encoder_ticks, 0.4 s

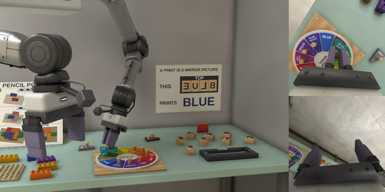R joints 50 21 -72 74 -125 78 22, 550 -104 233, 2 6 -100, 45 -89 -5, 94. L joints -26 39 -36 105 34 -45 128, 141 206 76, 5 -39 -92, -99 -12 0, 14. Torso joints 602. Base. Camera 1134 -282 413, -83 54 -15, 54 84 -1
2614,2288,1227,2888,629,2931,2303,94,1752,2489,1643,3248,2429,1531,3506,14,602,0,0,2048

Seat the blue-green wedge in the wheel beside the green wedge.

2614,2288,1227,2888,629,2931,2303,94,1766,2459,1634,3198,2425,1549,3492,0,602,0,0,2048
